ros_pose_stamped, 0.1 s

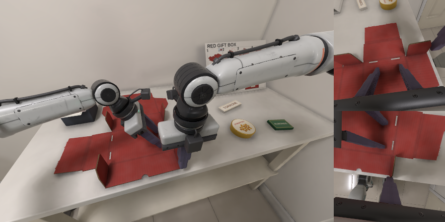R 325 -122 51, 0 0 -100, -3 -100 0, 0. L 468 -80 19, -1 -51 -86, -100 3 0, 64. Base. Head -16 39. Camera 150 -23 409, 75 -22 -63, -28 -96 0
right_pose: {position: {x: 0.3245, y: -0.1225, z: 0.0509}, orientation: {x: -1.000, y: 0.015, z: 0.001, w: 0.000}}
right_gripper: {position: 0.0000}
left_pose: {position: {x: 0.4681, y: -0.0802, z: 0.0190}, orientation: {x: 0.672, y: -0.691, z: 0.187, w: 0.191}}
left_gripper: {position: 0.0637}
base: {forward: 0.0000, left: 0.0000, turn_left: 0.000}
head: {pan: -0.281, tilt: 0.680}

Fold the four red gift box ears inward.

right_pose: {position: {x: 0.3400, y: -0.1228, z: 0.0649}, orientation: {x: -1.000, y: 0.015, z: -0.001, w: 0.001}}
left_pose: {position: {x: 0.4683, y: -0.0796, z: 0.0033}, orientation: {x: 0.674, y: -0.692, z: 0.181, w: 0.185}}
left_gripper: {position: 0.0638}
base: {forward: 0.0001, left: 0.0000, turn_left: 0.000}
